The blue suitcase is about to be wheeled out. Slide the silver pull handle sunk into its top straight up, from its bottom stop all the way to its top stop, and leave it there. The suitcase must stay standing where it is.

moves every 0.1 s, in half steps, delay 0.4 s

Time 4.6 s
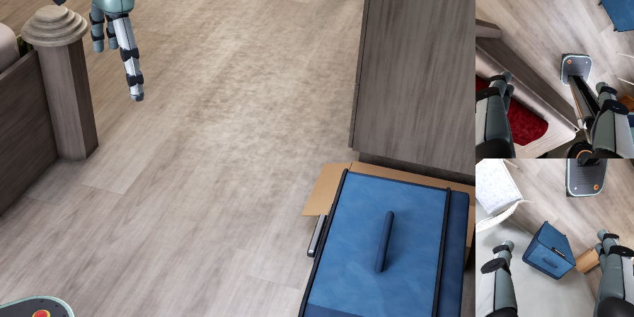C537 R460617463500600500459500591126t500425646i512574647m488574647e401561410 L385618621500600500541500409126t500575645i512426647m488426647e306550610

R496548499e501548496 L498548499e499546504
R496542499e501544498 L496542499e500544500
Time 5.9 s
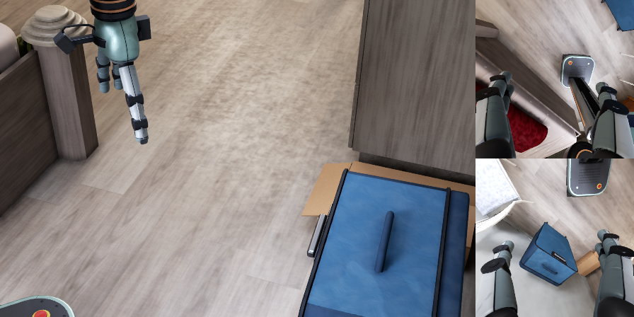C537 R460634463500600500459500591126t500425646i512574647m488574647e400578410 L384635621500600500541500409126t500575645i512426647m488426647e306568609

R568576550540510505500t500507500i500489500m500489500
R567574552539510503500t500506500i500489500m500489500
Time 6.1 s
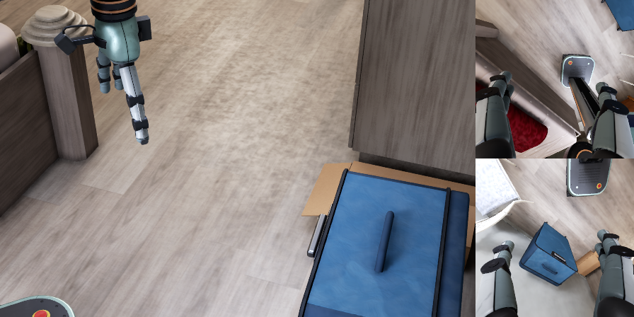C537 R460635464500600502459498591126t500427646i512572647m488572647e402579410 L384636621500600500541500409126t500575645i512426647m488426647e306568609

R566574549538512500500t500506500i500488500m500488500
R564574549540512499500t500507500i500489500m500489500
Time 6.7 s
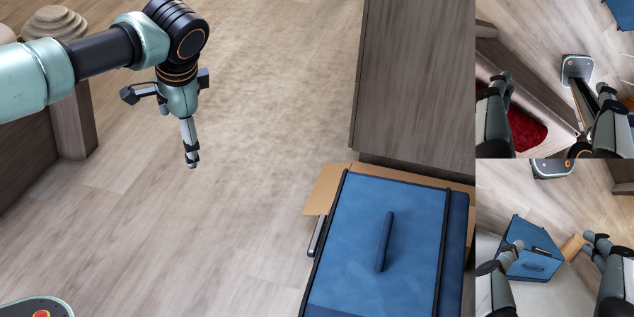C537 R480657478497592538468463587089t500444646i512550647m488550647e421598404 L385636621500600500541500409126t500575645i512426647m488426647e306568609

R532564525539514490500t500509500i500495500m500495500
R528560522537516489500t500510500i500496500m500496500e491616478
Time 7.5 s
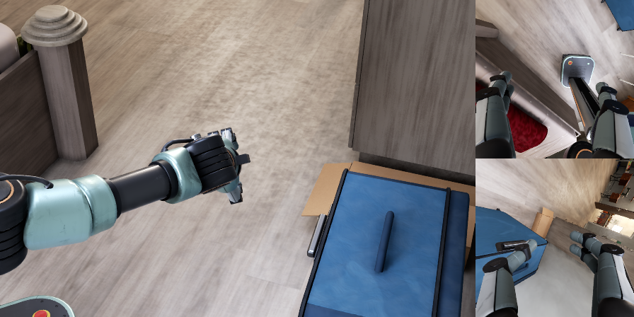C537 R499686492517556581477422558051t500463646i512531647m488531647e427635397 L384635620500600500541500409126t500575645i512426647m488426647e306568609

R507538504530526487500
R505538504527528488500
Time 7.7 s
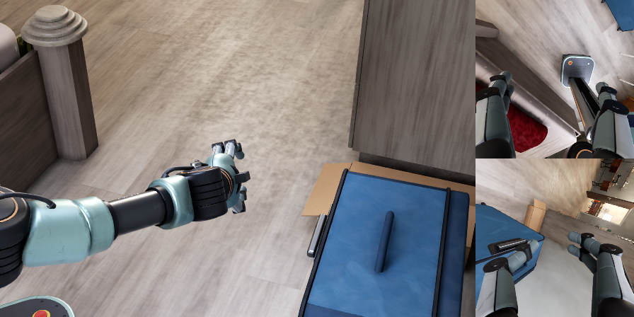C537 R500690493524547585477418552044t500467645i512528646m488528646e426639397 L385636621500600500541500409126t500575645i512426647m488426647e306568609

R505538504525530489500
R505538504524532491500
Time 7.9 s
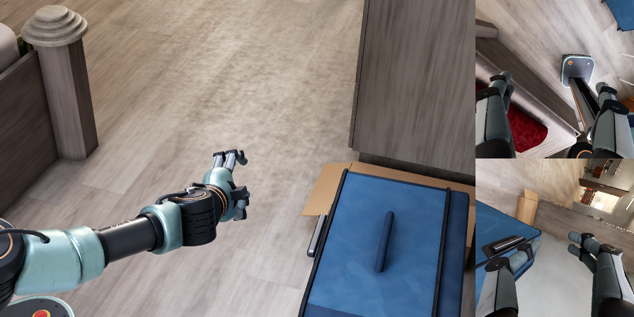C537 R502695494535533588478412542037t500472645i512526646m488526646e419658397 L384636621500600500541500409126t500575645i512426647m488426647e306568609

R504540506524534491500
R502540507522534492500
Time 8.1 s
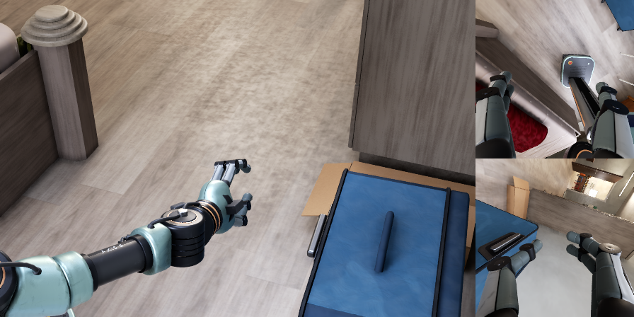C537 R503698494542524587477410536039t500471645i512527646m488527646e416663398 L384636620500600500541500409126t500575645i512426647m488426647e306568609

R501538509519532494500
R503538511516532495500
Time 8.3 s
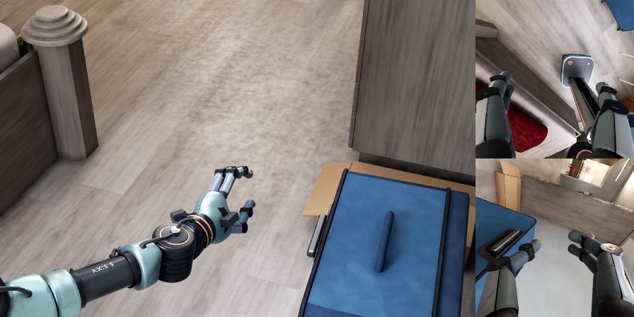C537 R504703495554513583477407529043t500469645i512529646m488529646e407679404 L384636621500600500541500409126t500575645i512426647m488426647e306568609

R505538516516530497500
R506536519514528496500
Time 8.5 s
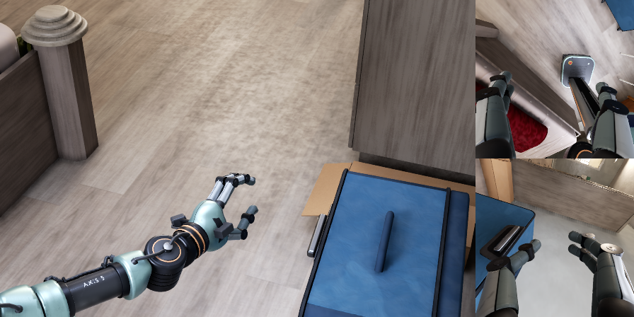C537 R505706495562506578478406525043t500469645i512529646m488529646e403685408 L384636621500600500541500409126t500575645i512426647m488426647e306568609

R508534522513526498500
R508532522513526498500
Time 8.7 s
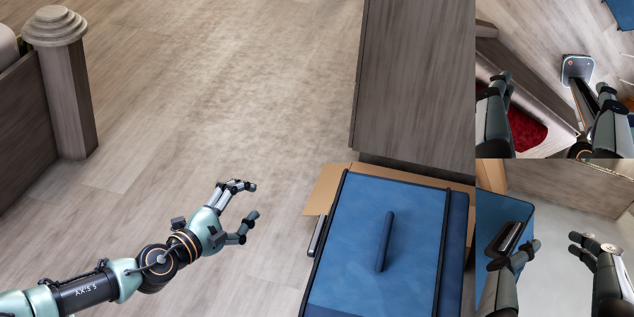C537 R505711496573498569479404520043t500469645i512529646m488529646e394698419 L384636621500600500541500409126t500575645i512426647m488426647e306568609

R511530523513526500500
R515528524513528500500
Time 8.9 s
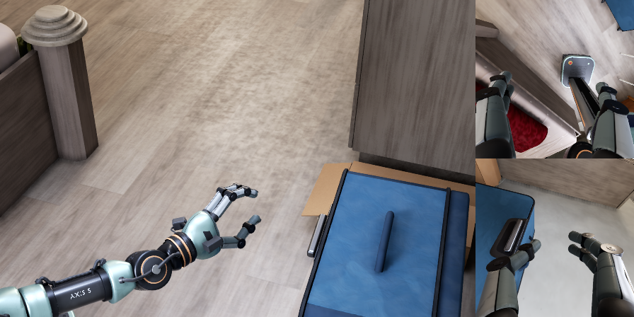C537 R506715498579494561480403516043t500469645i512529646m488529646e390704428 L384636621500600500541500409126t500575645i512426647m488426647e306568609

R519528525512528502500
R523530525510530501500
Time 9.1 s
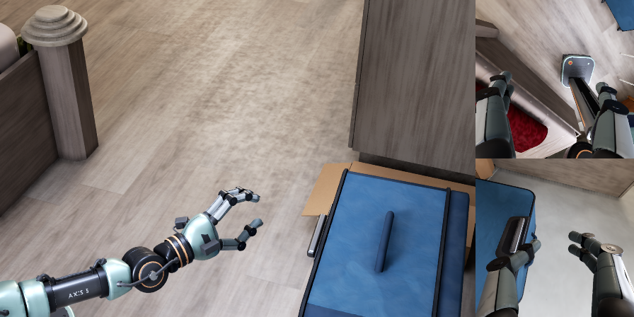C537 R507717499583491555480403514043t500469645i512529646m488529646e389706433 L384636621500600500541500409126t500575645i512426647m488426647e306568609

R528532524509532503500 L498498499
R531534521511534506500
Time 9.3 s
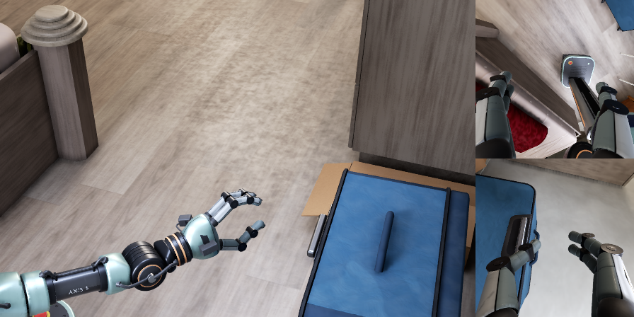C537 R508721501588488546481402511043t500469645i512529646m488529646e387710442 L384636621500600500541500409126t500575645i512426647m488426647e306568609

R533538520511538510500
R534540518509540511500
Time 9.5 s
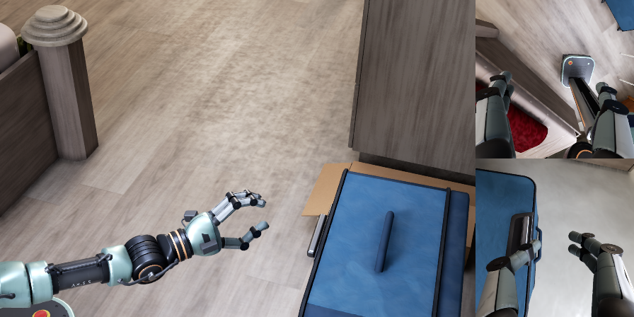C537 R511725504593487534483402508043t500469645i512529646m488529646e387713456 L384636621500600500541500409126t500575645i512426647m488426647e306568609

R534538518508540515500
R532534517508538515500
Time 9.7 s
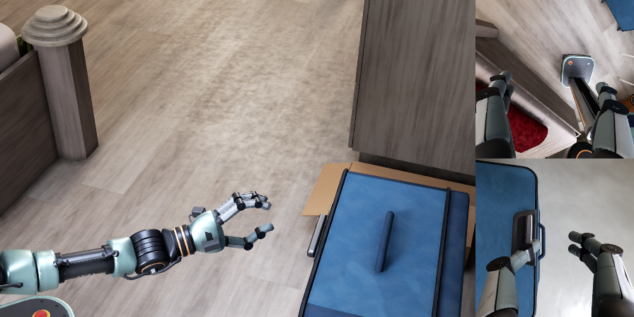C537 R514727506596486526484402507043t500469645i512529646m488529646e387714460 L384636621500600500541500409126t500575645i512426647m488426647e306568609

R527524513506532513500
R518514510505524510500
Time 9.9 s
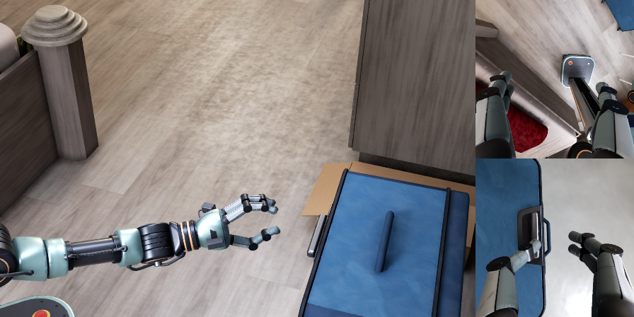C537 R517731508599488513488401504043t500469645i512529646m488529646e391714469 L384636621500600500541500409126t500575645i512426647m488426647e306568609

R509504505503514505500
R502500501
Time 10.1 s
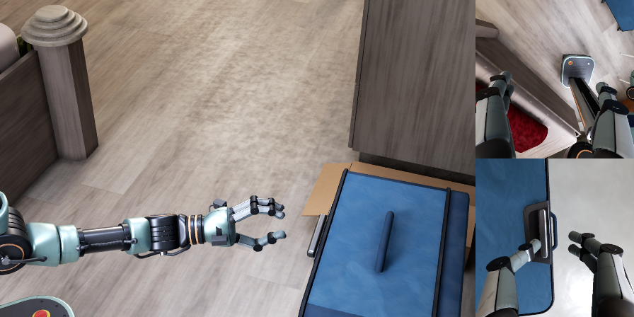C537 R522736510600494495495400502043t500469645i512529646m488529646e398712481 L384636621500600500541500409126t500575645i512426647m488426647e306568609

hold
hold
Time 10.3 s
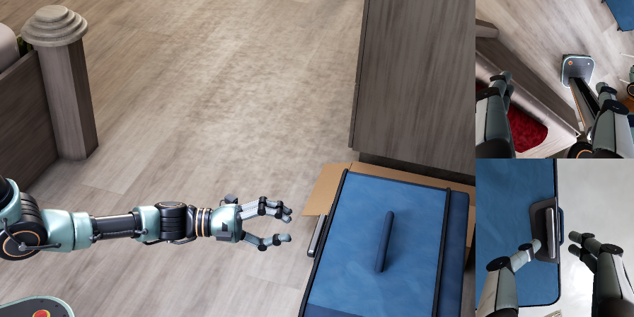C537 R524739511599498484498400501043t500469645i512529646m488529646e402710486 L384636621500600500541500409126t500575645i512426647m488426647e306568609

hold
hold
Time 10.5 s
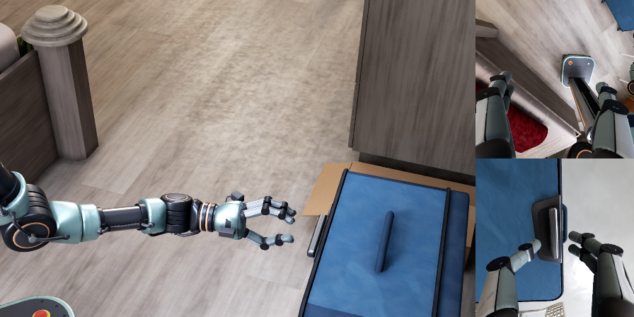C537 R525739512598500480500400500043t500469645i512529646m488529646e403710487 L384636621500600500541500409126t500575645i512426647m488426647e306568609

R499498496
R499496496
hold
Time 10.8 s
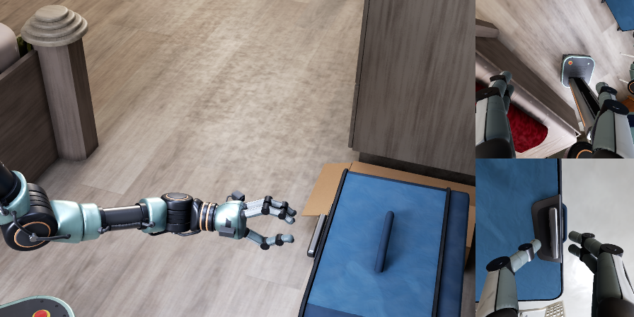C537 R525739512598500480500400500043t500469645i512529646m488529646e403710487 L384636621500600500541500409126t500575645i512426647m488426647e306568609

hold
hold
R515500494t500505500i500495500m500495500
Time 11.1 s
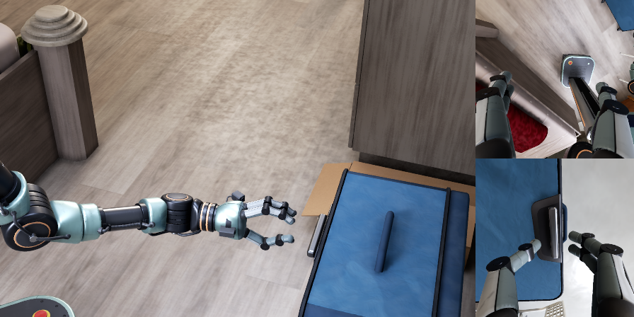C537 R525739511598500480500400500043t500469645i512529646m488529646e403710487 L384636621500600500541500409126t500575645i512426647m488426647e306568609

R529502489
R541500484502498501500t500503500i500498500m500498500
R541500484t500513497i500490498m500490498
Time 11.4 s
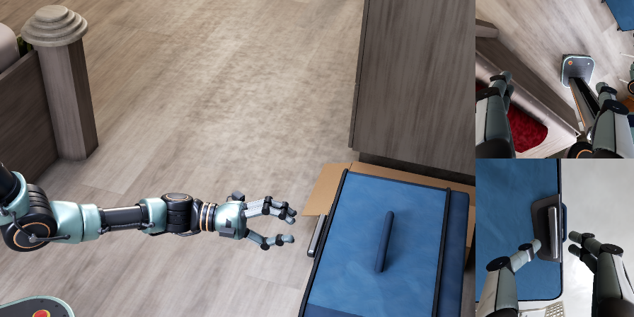C537 R525739511598500480500400500043t500469645i512529646m488529646e403710487 L384636621500600500541500409126t500575645i512426647m488426647e306568609

R537498485t500505499i500496499m500496499
R527498488t500499500i500500501m500500501
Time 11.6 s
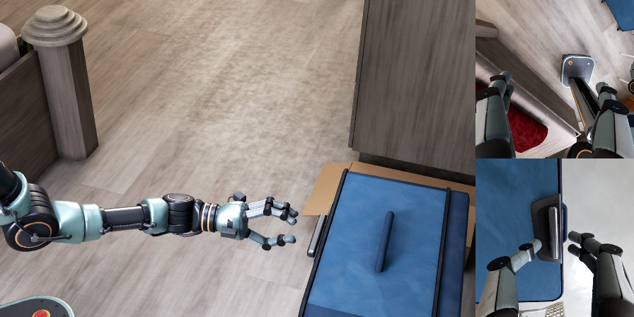C537 R528739510598500480500400500036t500473645i512526646m488526646e406709486 L384636621500600500541500409126t500575645i512426647m488426647e306568609

R517498493i500504501m500504501
R509498497t500495501
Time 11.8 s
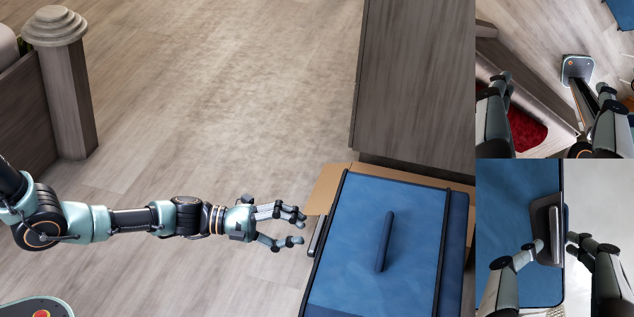C537 R532740509598500481500400500031t500476645i512524646m488524646e410709485 L384636621500600500541500409126t500575645i512426647m488426647e306568609

R505498497t500498501
hold
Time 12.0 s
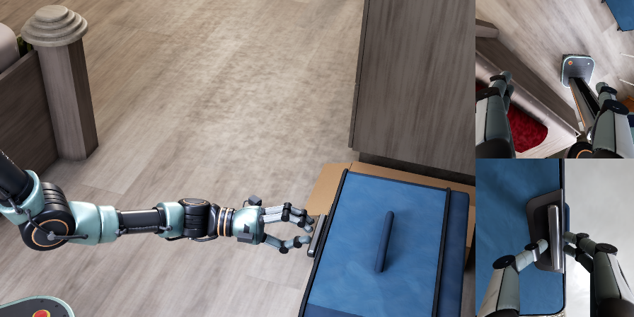C537 R535740508598500481500400500023t500480644i512521645m488521645e412708485 L384636621500600500541500409126t500575645i512426647m488426647e306568609

hold
R498498499
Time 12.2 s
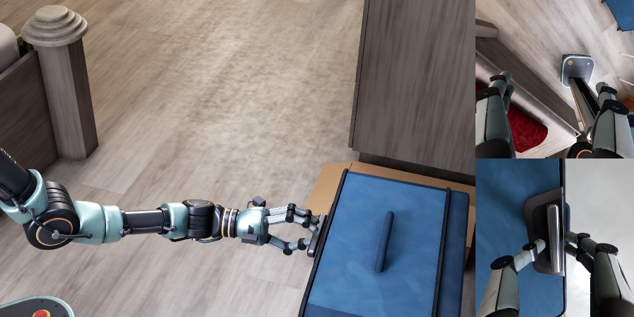C537 R537740507598500481500400500031t500475645i512524646m488524646e415707485 L384636621500600500541500409126t500575645i512426647m488426647e306568609

hold
hold
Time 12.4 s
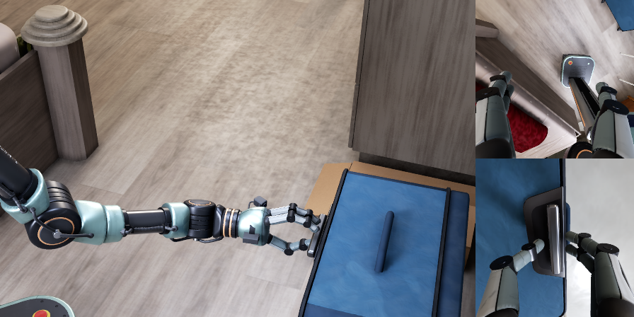C537 R537740507598500481500400500033t500474646i512525646m488525646e415707485 L384636621500600500541500409126t500575645i512426647m488426647e306568609

R498498499
R496498501
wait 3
Rt500505500i500495500m500495500
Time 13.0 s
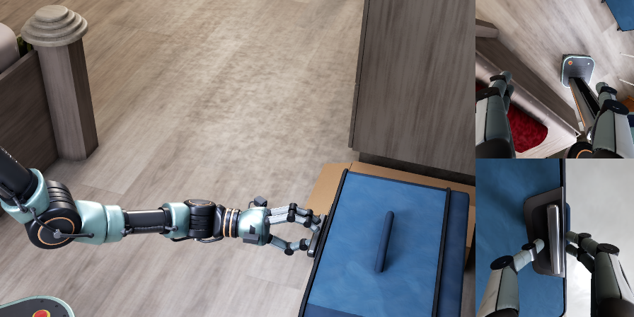C537 R537740507598500481500400500033t500474646i512525646m488525646e415707485 L384636621500600500541500409126t500575645i512426647m488426647e306568609

hold
Rt500505500
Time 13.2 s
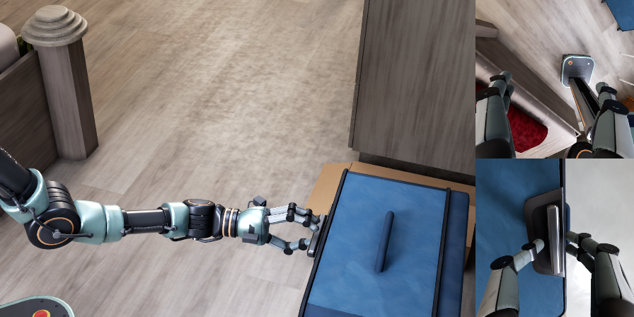C537 R537740508598500481500400500033t500474646i512525646m488525646e415707485 L384636621500600500541500409126t500575645i512426647m488426647e306568609

Rt500505500i500495500m500495500
Rt500505500i500495500m500495500
Rt500505500i500495500m500495500
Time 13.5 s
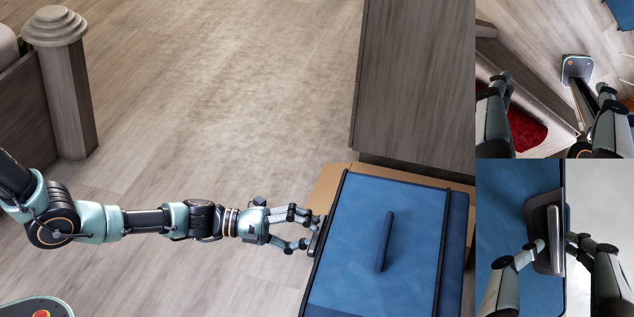C537 R537740508598500481500400500027t500478646i512521646m488521646e415707485 L384636621500600500541500409126t500575645i512426647m488426647e306568609

Rt500505500i500495500m500495500
Rt500500499i500495500m500495500
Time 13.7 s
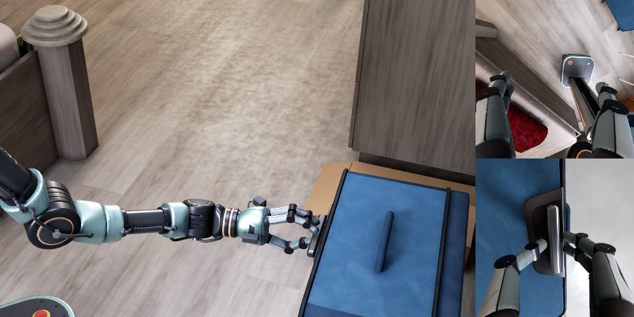C537 R537740508598500481500400500023t500480646i512520646m488520646e415707485 L384636621500600500541500409126t500575645i512426647m488426647e306568609

Rt500507497i500495498m500495498
Rt500519491i500487494m500487494
